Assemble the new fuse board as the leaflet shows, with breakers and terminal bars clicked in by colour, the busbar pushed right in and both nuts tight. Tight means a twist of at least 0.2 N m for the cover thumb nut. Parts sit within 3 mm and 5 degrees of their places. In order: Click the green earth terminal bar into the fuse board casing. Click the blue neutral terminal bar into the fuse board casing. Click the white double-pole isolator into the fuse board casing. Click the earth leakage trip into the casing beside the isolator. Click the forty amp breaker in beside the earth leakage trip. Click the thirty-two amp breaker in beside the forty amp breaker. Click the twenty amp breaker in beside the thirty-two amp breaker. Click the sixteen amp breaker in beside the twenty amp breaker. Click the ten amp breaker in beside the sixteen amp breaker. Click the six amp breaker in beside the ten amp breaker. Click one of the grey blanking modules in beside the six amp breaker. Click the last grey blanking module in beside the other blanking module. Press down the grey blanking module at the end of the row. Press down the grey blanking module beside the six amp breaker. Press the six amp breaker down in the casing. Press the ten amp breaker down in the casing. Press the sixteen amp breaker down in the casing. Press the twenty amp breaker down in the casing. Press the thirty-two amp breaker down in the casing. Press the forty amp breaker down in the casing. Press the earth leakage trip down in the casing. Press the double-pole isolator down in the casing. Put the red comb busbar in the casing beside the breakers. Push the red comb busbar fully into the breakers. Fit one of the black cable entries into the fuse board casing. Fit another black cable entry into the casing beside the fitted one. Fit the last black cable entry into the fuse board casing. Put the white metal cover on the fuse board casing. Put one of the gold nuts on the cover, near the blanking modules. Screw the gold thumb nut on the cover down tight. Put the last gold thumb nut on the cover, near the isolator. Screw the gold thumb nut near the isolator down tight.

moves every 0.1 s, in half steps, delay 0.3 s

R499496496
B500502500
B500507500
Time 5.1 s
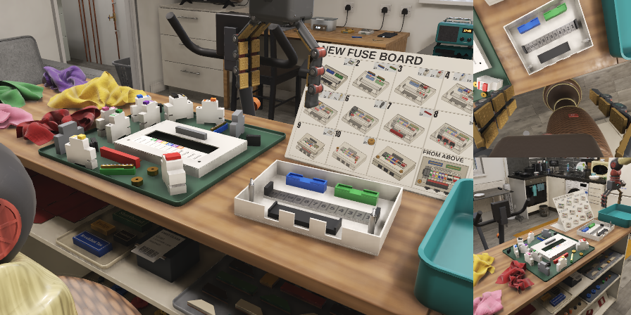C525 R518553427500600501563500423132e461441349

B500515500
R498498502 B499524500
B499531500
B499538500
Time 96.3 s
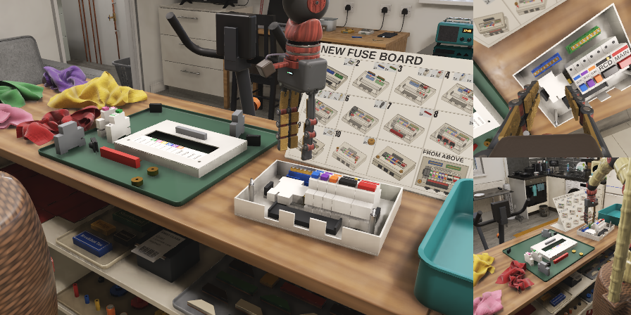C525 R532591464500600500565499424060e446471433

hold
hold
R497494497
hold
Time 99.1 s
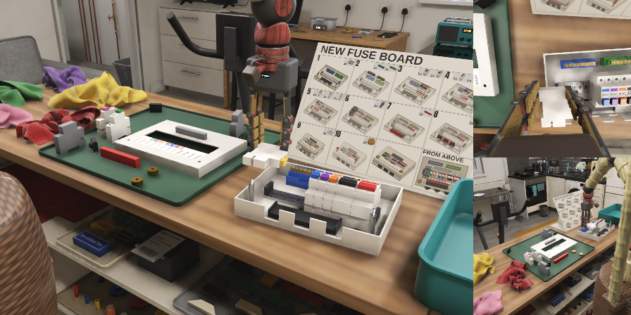C525 R513591471502600501586499449048e431461434

R368526524499504504500
R378548522500506502500
R404568516
R443576508
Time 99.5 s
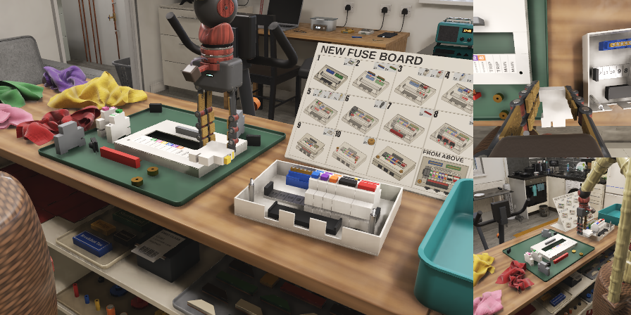C525 R486594476501600500584499446048e417455435

R475560503
R492532498
hold
hold
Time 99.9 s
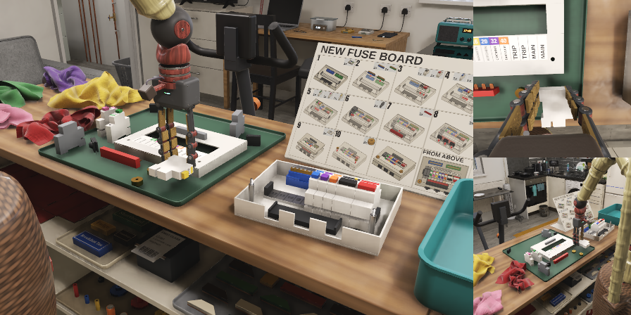C525 R469607480501600500583499444048e417458440

hold
R500508498
R500518498
R501516496
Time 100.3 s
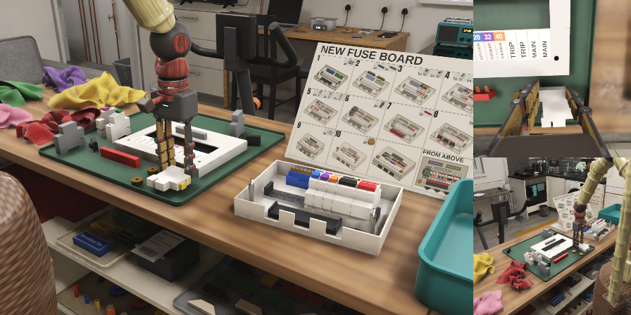C525 R469610480500600500583500444048e417458440

hold
hold
hold
hold
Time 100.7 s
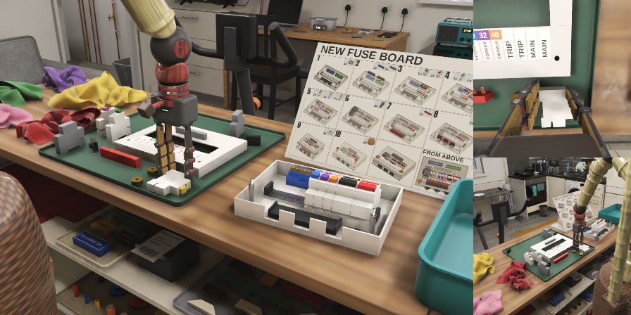C525 R469613480500600500583500444048e419460441

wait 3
R500498498
hold
hold
R500498498500502500513
hold
hold
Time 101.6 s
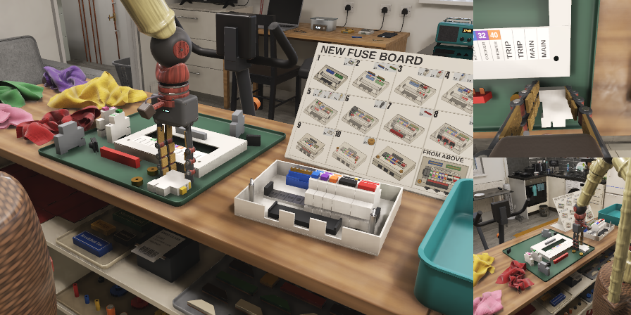C525 R469613480500600500583500444048e419460441

hold
hold
hold
R499496496
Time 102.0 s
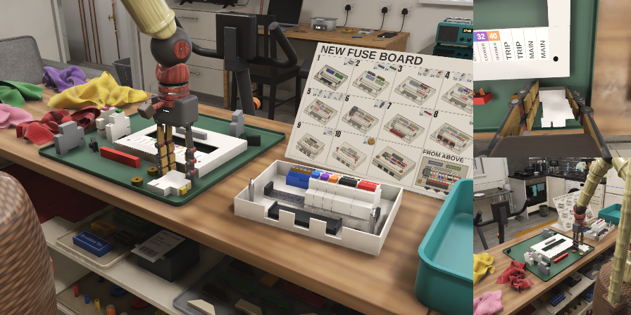C525 R469613480500600500582500443061e419460441

R499490496
R498484498
R500470498
R500456498
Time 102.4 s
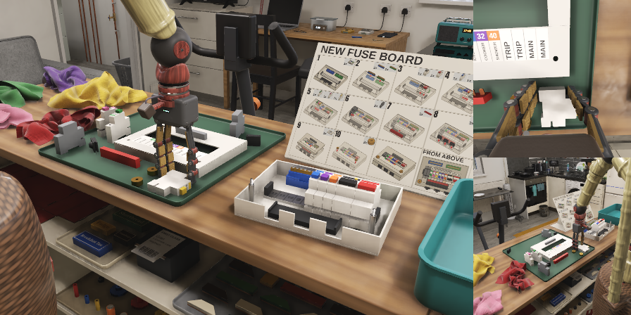C525 R469613479500600500582500443061e419460441

R500440498
R498434498502502502497
R502454492506518510500
R505478487510540519500
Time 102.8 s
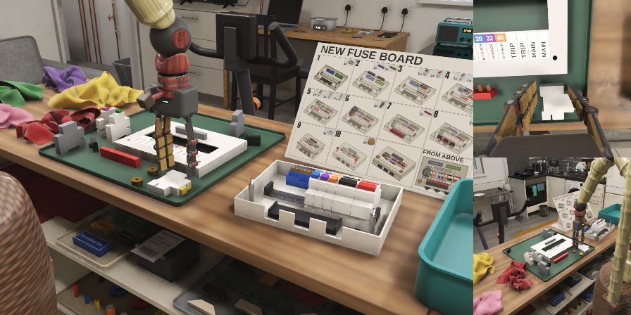C525 R469605479501600500582500443061e415456438

R507498479512564531500
R510498475510578539500
R508498471508582545500
R506496473504582548500
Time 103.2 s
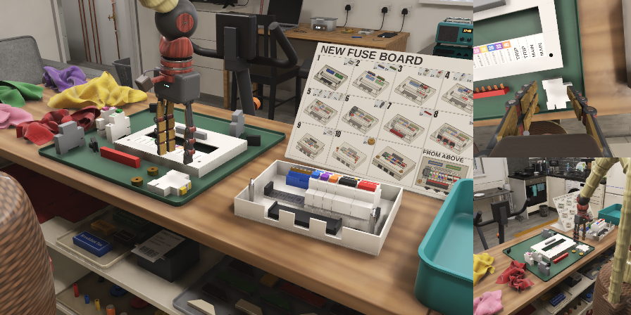C525 R470599477490599507565512425058e416455434

R506496473499580553500
R508494473494578556500
R508496473489574559500
R506496473485570560500
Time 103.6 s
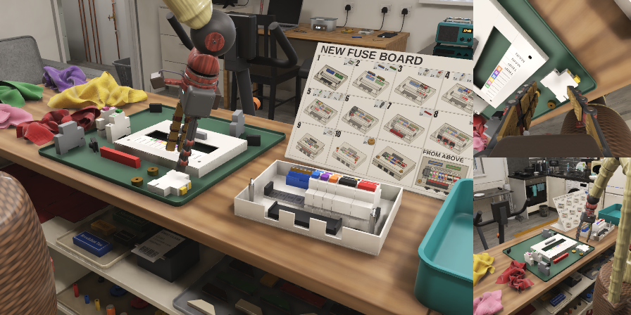C525 R472599472466591523507527404058e429459429

R503496478484556556500
R502496482486542544500
R498498489490522526500
R497498497496508509500
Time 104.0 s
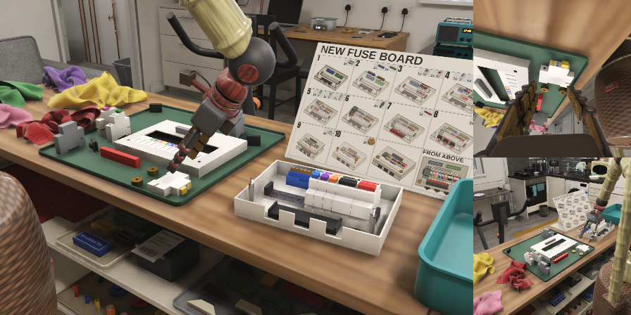C525 R474598467444574538449506414058e443468424

hold
hold
hold
hold
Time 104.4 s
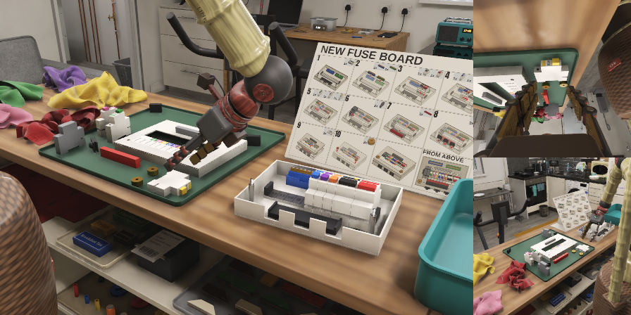C525 R474598466441570540443500418058e447471423

hold
hold
R496496501
hold
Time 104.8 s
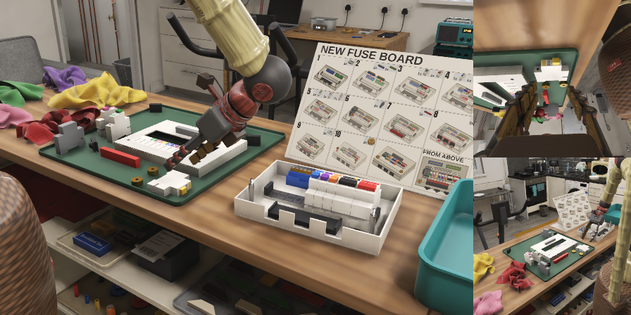C525 R474598466441571540444500417058e447471423

hold
hold
R498526500
R500554500500502500500
R498566500
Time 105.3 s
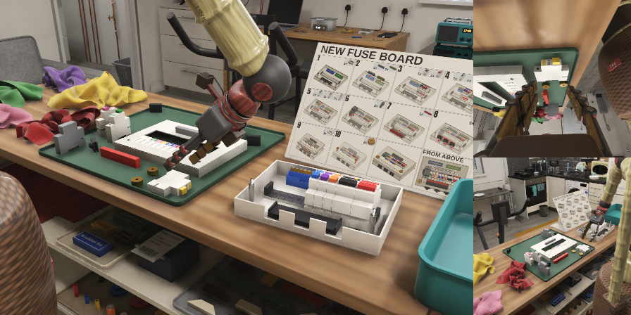C525 R474598466441571540444500417058e447470423

R500550500500502500475
R496528499
hold
hold
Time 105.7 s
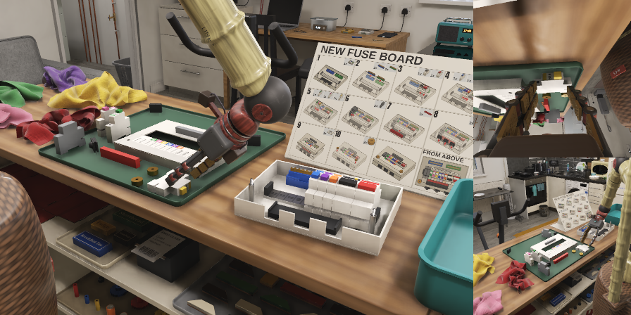C525 R474610466441570540443499418058e453478424

hold
hold
hold
hold
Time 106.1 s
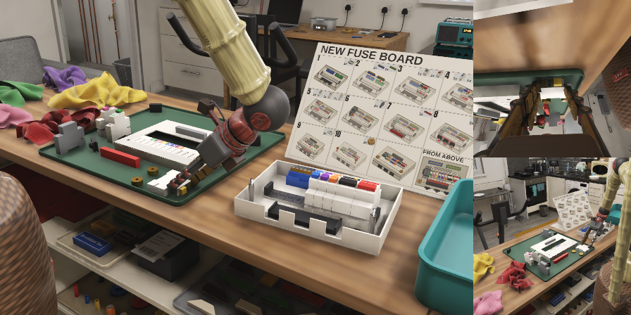C525 R474611466442570541443500418045e453478424

hold
hold
R498492500498500498500
R496468501494500490500
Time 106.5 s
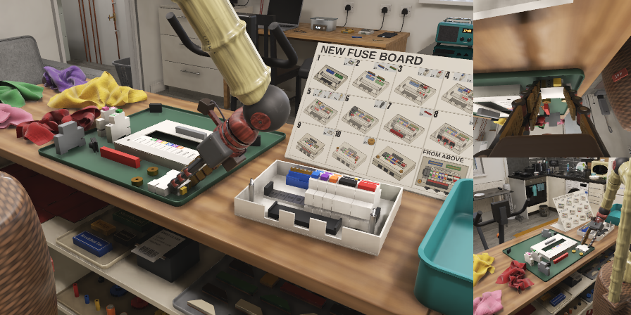C525 R474611466442570541443500418044e453478424

R493440505486500480500
R486426509470498459500
R477428509456498439500
R477442511450498431500
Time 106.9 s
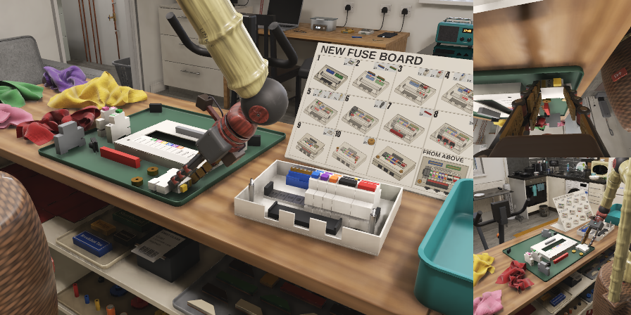C525 R474606466447576537443500418044e446471424

R481458510451498434500
R488472510456498439500
R492478510461498444500
R490482508464498449500
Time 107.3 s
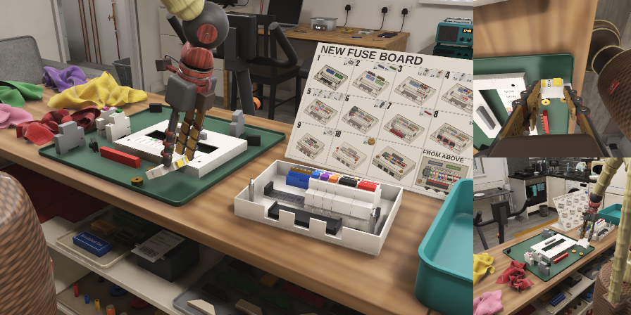C525 R470594468486599509443499418044e415451428

R488486508464500449500
R486494507463500447500
R486500507460500442500
R490514508465498447500
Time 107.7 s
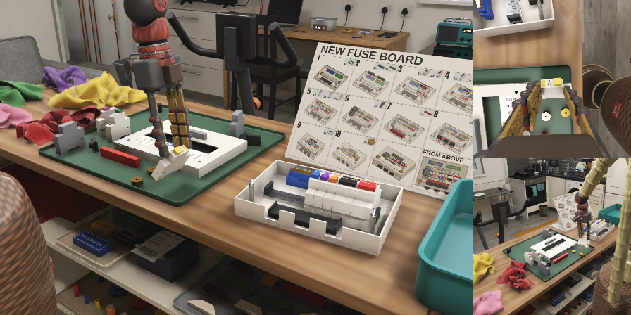C525 R467591470523596483443499418044e400448433

R494538509473498457500
R495544503482498471500
Re502542535
R499502496
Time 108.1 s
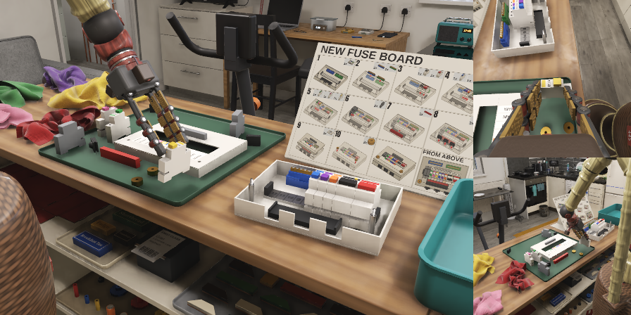C525 R465594473554576462443500418044e397457447

hold
hold
hold
hold
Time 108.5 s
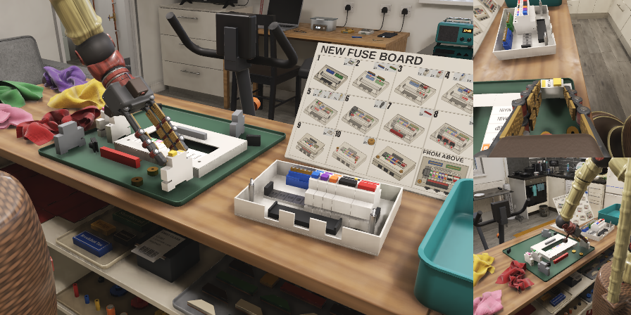C525 R464598473558571460443500418044e397461451

R500500498
R501500496
hold
R501496496
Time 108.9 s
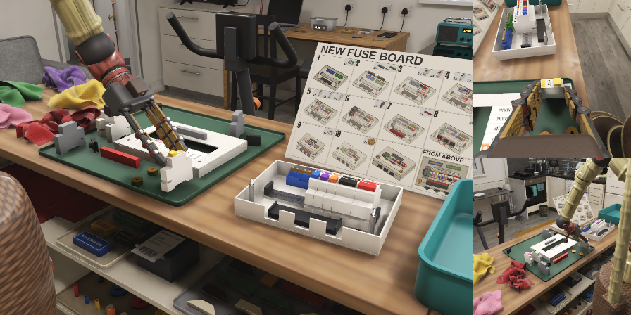C525 R464598473558571460443500418044e398461451

hold
hold
R498508498502500500500
R499516496503500503500
R499514496
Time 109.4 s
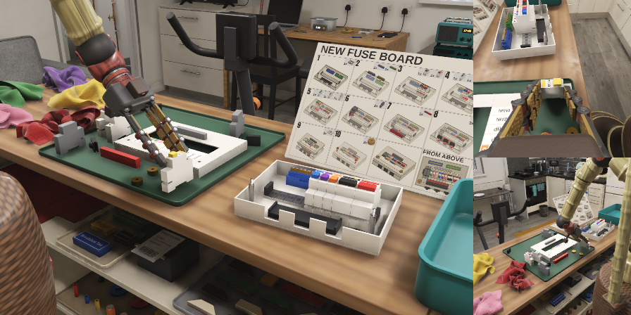C525 R465598473558571460443500418044e398461451

hold
R498498498502500500500
hold
hold
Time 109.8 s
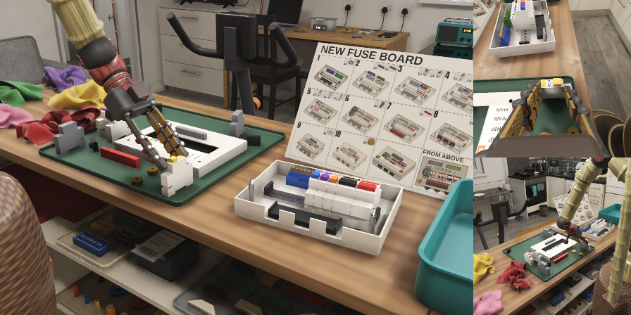C525 R465601473558572461443501418044e399462452

R498498498500500502514
hold
hold
R501498496500500500500
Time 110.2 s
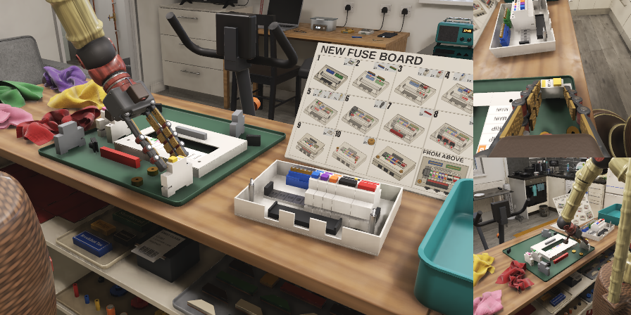C525 R465601473557572461443501418044e399462451

hold
hold
R498496498
hold
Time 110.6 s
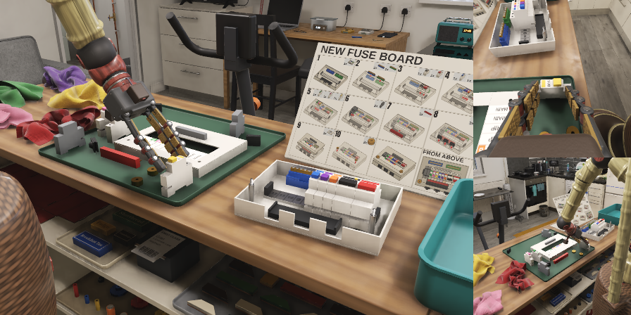C525 R465601473557572461443501418058e399462452

R498494498
R500488498
R500478498
R501464496
R499448496
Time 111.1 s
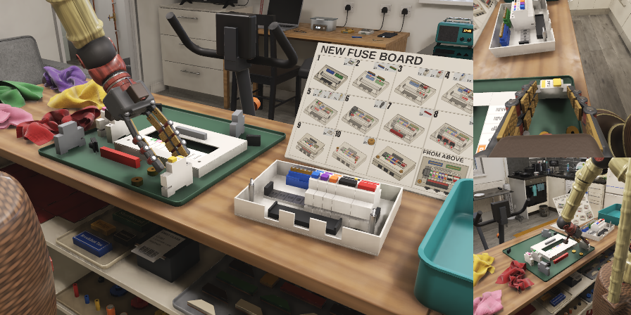C525 R464600473557572461443501418058e398462451

R499434496
R501444496508500510503
R503474495518502529500
R506498493529502545500
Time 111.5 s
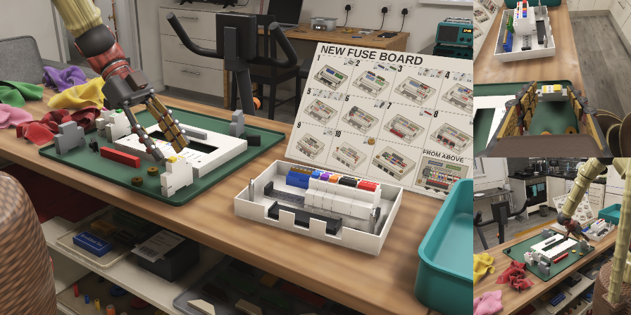C525 R464591473557572461443501418058e395456445

R506508493535500553500
R505506495537500555500
R503506495537500555500
R505504497536502551500
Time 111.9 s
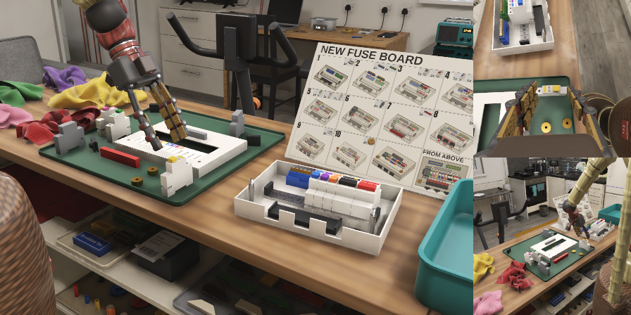C525 R465589472531593478443500418061e396449434

R504504499528502539500
R502500498516500520500
hold
hold
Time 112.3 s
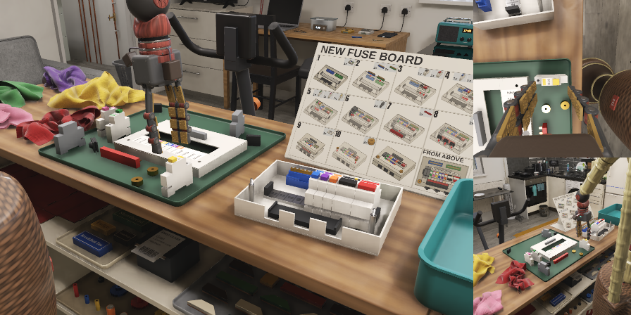C525 R466590471503600497443499418061e404447429

hold
hold
hold
hold
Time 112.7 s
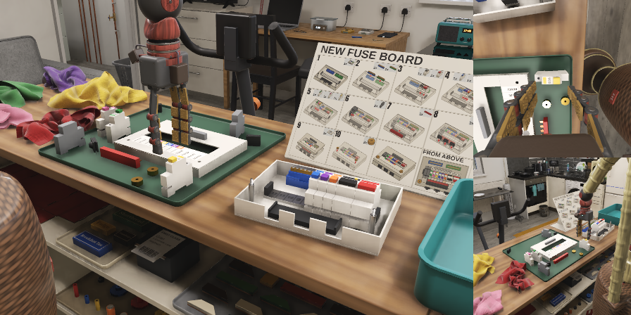C525 R466590471500600500443500418061e405447429

R499496496
hold
hold
hold
